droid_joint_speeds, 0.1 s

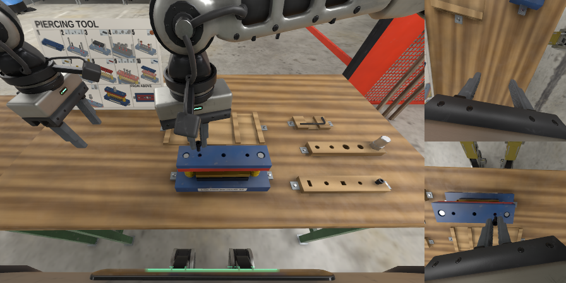R joints 111 10 -97 109 -71 80 -99, 315 30 1029, -1 0 -100, -26 97 1, 11. L joints 115 71 -108 122 -80 91 -40, 359 290 1013, 0 0 -100, -100 0 0, 62. Torso joints 418. Base. Head 0 52. Camera 115 0 1284, 62 0 -79, 0 -100 0

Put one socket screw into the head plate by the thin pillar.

[-0.05, -0.05, -0.07, -0.01, -0.07, -0.03, 0.03, 1.00, 0.00, 0.00, 0.00, 0.00, 0.00, 0.00, 0.00, 0.44, -0.001, 0.000, 0.000, 0.00, 0.00, 0.00]
